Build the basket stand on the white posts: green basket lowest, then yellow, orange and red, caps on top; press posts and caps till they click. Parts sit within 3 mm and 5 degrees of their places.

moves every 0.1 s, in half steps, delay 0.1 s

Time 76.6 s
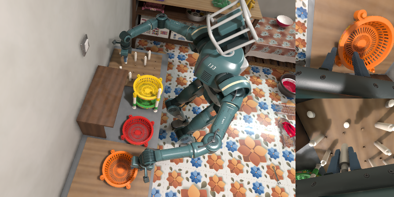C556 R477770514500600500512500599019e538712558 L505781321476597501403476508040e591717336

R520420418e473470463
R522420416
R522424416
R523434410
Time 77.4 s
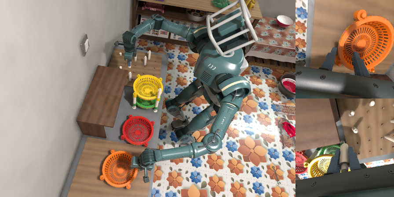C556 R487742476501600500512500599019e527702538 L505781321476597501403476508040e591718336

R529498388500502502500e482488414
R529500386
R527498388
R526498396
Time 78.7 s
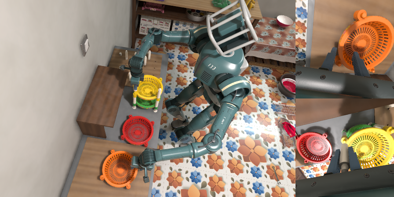C556 R498743432501600500513500599019e524701502 L505781321476597501403476508040e591718336

R498538502498500500500
R498532502
R500528500
R500526500e500508504
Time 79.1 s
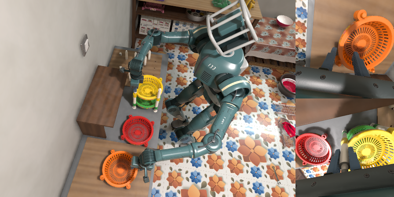C556 R498750433501600499513501599019e523704503 L505781321476597501403476508040e591718336

R500528500e500504504
R500528500e500508502
R502534500
R500544500
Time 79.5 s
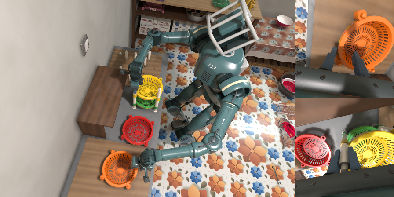C556 R498753433500600498513502599019e523705503 L505781321476597501403476508040e591717336

R500546500
R500544500500500498500
hold
hold
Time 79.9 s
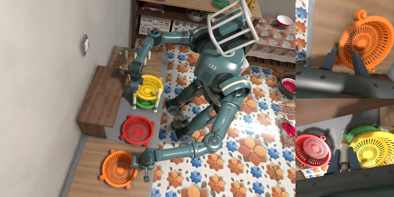C556 R498754433500600498513502599019e523706503 L505780321476597501403476508040e591718336

R500522500
R500504500500500500521
R500500500
hold
hold
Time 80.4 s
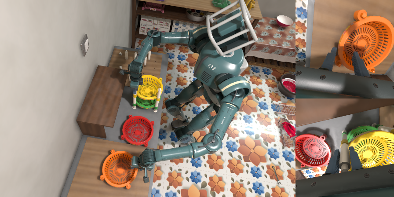C556 R498754433501600499513501599028e523706503 L505781321476597501403476508040e591718336

R500498500
hold
R500496500
R500480500
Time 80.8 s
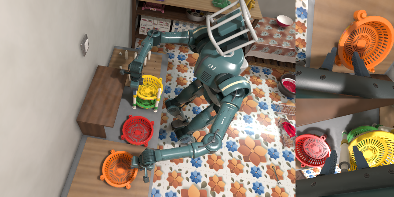C556 R498754433500600498513502599040e523706504 L505781321476597501403476508040e591718336

R500458500
R500430500
R500416502
R503424514
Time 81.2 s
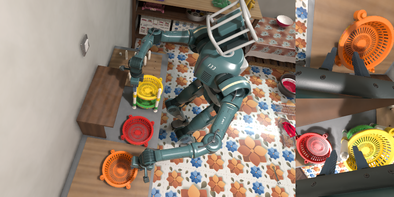C556 R498743433500600498513502599040e523702503 L505781321476597501403476508040e591718336

R505448531
R506472539e498482538
R506492541
R509506555
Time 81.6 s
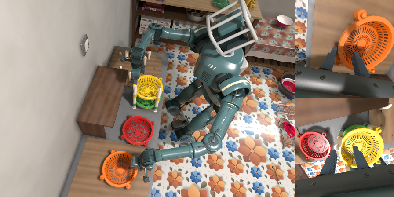C556 R499733439500600498513502599040e523696507 L505781321476597501403476508040e591718336

R513518574
R515528590
R516538600
R516542604502500498500
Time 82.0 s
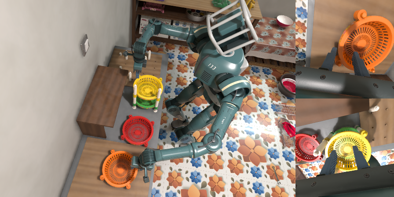C556 R502737455500600498513502599040e524699522 L505781321476597501403476508040e591717336

R516542604
R518540604e537516598
R518540604
R518542604
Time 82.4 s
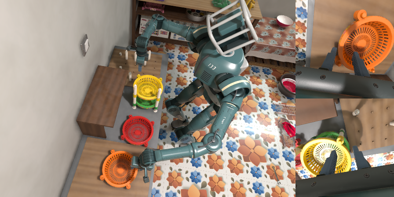C556 R505746477500600499513501599040e529704544 L505781321476597501403476508040e591717336

R516542604
R518542606
R518542604
R518542604
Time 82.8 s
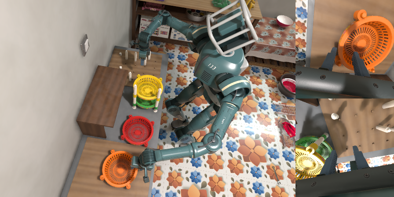C556 R509755499500600499513501599040e541708563 L505781321476597501403476508040e591717336

R516542604
R516542604
R518540602
R517538598
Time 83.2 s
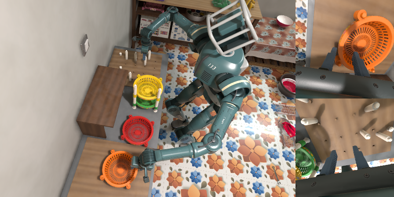C556 R512764521500600499513501599040e558709577 L505781321476597501403476508040e591717336

R514536586502498500500
R510534561
R505530533
R501518512
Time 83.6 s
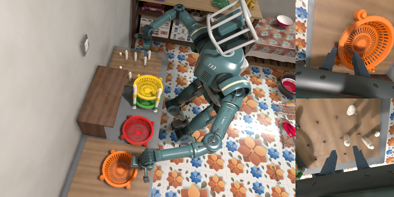C556 R515771536500600500512500599040e571707584 L505781321476597501403476508040e591717336

R500508504
hold
hold
R500516500
R500536500
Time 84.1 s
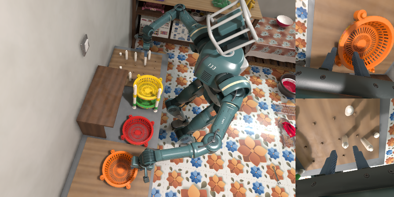C556 R515773537500600500512500599040e572707584 L505781321476597501403476508040e591717336

R502556502
R502568502498500500500
R500570502
R500566502
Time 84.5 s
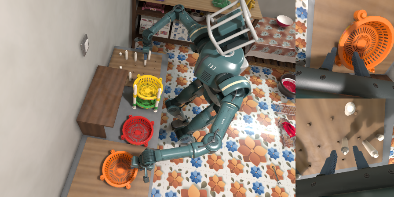C556 R515783537500600500512500599040e570709584 L505781321476597501403476508040e591717336

R500550502500500500500
R500536500
R500518500
hold
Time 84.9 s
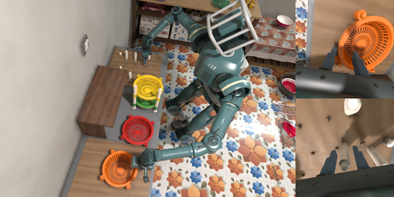C556 R515794538500600500512500599040e568711583 L505781321476597501403476508040e591717336

hold
R500500500500500500460
hold
hold
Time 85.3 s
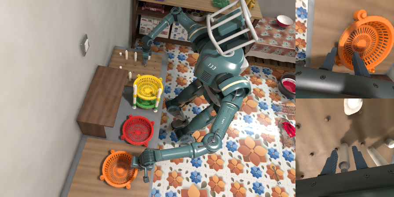C556 R515795538500600500512500599032e568712582 L505781321476597501403476508040e591717336

hold
hold
hold
R500496498
R500480496
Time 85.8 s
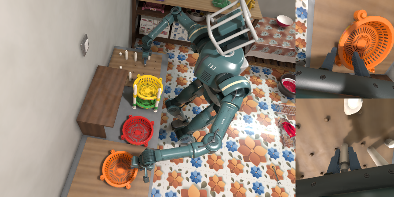C556 R515795538500600500512500599019e568712582 L505781321476597501403476508040e591717336

R503460490
R511442469
R519432446
R525434426
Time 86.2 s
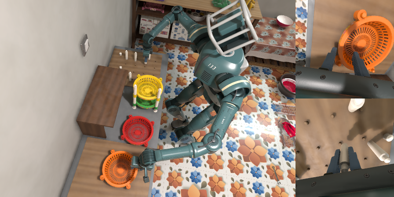C556 R516786533500600500512500599019e569710583 L505781321476597501403476508040e591717336

R530440415e465498485
R533442409e454498475
R533442409e447498469
R533442409
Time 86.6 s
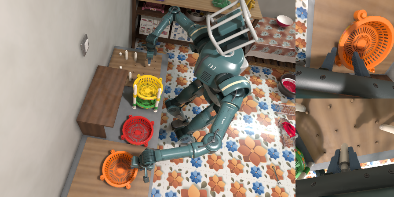C556 R523773515500600500512500599019e563710580 L505781321476597501403476508040e591717336

R531442409500500500500
R531442409
R531442409
R531442411
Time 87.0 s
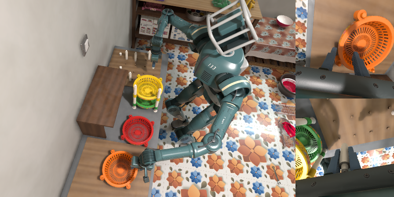C556 R529761496500600500512500599019e549710571 L505781321476597501403476508040e591717336

R531442411e429476419 Le500500500
R533442409500500500500
R531446413
R528452422
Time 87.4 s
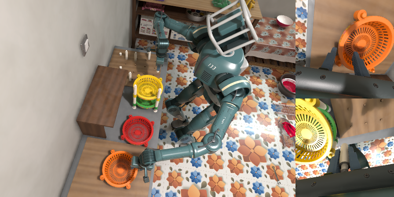C556 R536748477500600500512500599019e535706554 L505781321476597501403476508040e591717336

R522462436
R514482457
R508502475
R503508490
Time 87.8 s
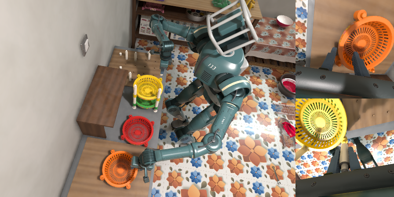C556 R540742465500600500512500599019e527701538 L505781321476597501403476508040e591717336

hold
hold
R500516502
R502530504
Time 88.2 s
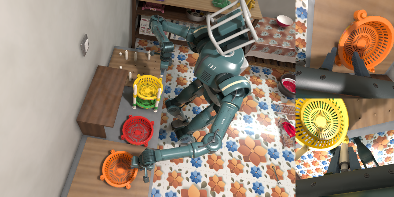C556 R541743465500600500512500599019e527702537 L505781321476597501403476508040e591717336

R501534506
R500528504
R500524502
R500522500
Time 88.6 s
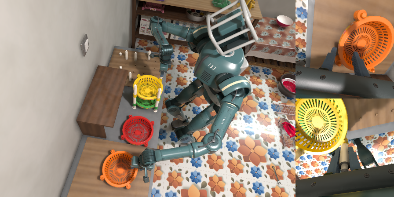C556 R541750466500600500512500599019e527705539 L505781321476597501403476508040e591717336

R500524500
R500526500
R500526500
R500530500
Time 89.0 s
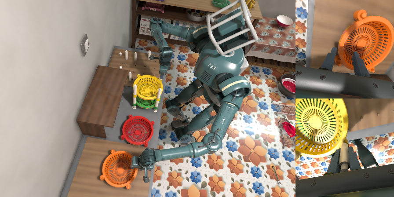C556 R541753466500600500512500599019e527708539 L505781321476597501403476508040e591717336

R500532500
hold
hold
R500516500
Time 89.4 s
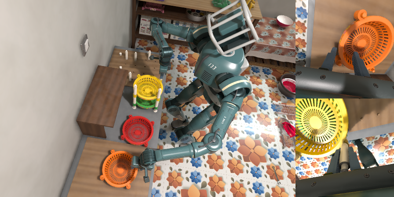C556 R541754466500600499512501599019e528708539 L505781321476597501403476508040e591717336

R500504500502500500521
R500500500
hold
R500498500500500500500
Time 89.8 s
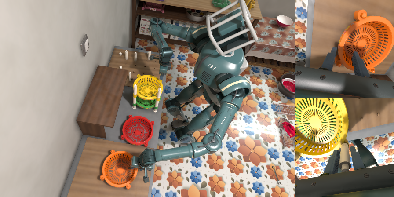C556 R541754465500600500512500599033e527708539 L505781321476597501403476508040e591718336

hold
R500500500
R500496500
R500480500
R500458500e500470498 Le500498500
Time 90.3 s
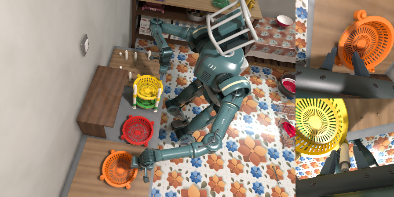C556 R541754466500600500512500599040e527708539 L505781321476597501403476508040e591717336

R500432500
R498414502
R493424513
R486446525e514462525
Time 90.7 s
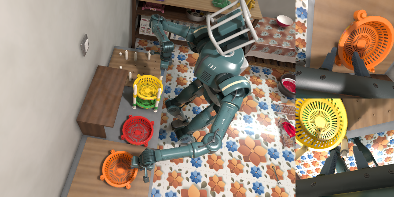C556 R541741466500600500512500599040e527700538 L505781321476597501403476508040e591717336

R481474532e519470536
R481492534e520484542
R473510550
R463520567
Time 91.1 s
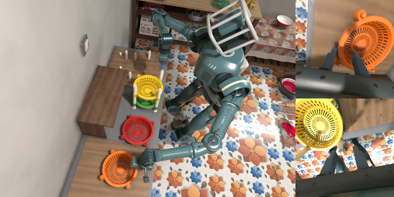C556 R537733472500600500512500599040e531694545 L505781321476597501403476508040e591717336

R454532582
R451542588
R449548590
R449548590
